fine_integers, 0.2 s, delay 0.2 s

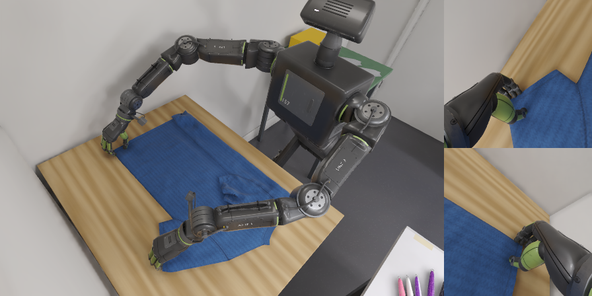R 631 -405 16, 0 0 -100, 100 8 0, 33, tips 14 23 125, 21 71 125, 4 71 125, -13 71 121, -27 73 110. L 687 83 16, 1 0 -100, -91 41 -1, 33, tips 15 -22 124, 21 -71 126, 4 -71 125, -13 -72 122, -28 -73 109. Base. Camera 802 416 875, -45 -50 -74, -79 61 6
63066,-40527,1610,-21315,-23047,61,3290,1443,2309,12484,2135,7074,12545,397,7124,12514,-1256,7137,12133,-2722,7301,10956,68673,8313,1581,-16990,26315,-4,3320,1507,-2233,12428,2087,-7051,12561,403,-7055,12517,-1264,-7189,12194,-2754,-7321,10906,0,0,0

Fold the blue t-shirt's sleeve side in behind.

62287,-40657,1251,-21325,-23042,61,1702,1458,3199,12489,2134,6122,12552,398,6270,12520,-1255,6351,12134,-2731,6515,10958,67902,8637,1164,-17016,26340,46,1893,1510,-2989,12437,2088,-6043,12572,404,-6271,12506,-1265,-6160,12200,-2762,-6459,10910,-7,-4,1
